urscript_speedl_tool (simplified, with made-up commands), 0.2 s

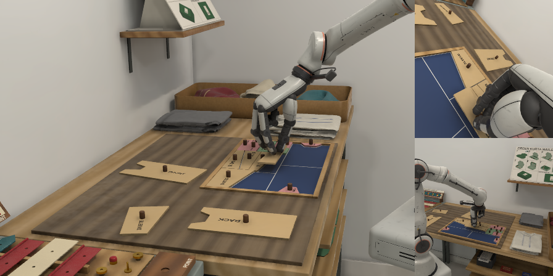R 173 440 1458, 0 100 0, -99 0 -14, 1, tips 21 55 177, 34 77 179, 9 79 178, -14 58 88, -30 57 79. Base. Camera 503, -1 27 96, 100 3 0

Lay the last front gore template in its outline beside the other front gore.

speedl(in_tool([-0.003, -0.004, 0.046, 0.00, 0.00, -0.02]), a=5)
rq_move(255)
set_thumb([0.000, 0.000, 0.000])
set_index([0.000, 0.000, 0.000])
set_middle([0.000, 0.000, 0.000])
set_ring([0.000, 0.000, 0.000])
set_little([0.000, 0.000, 0.000])
set_base([0.000, 0.000, 0.00])
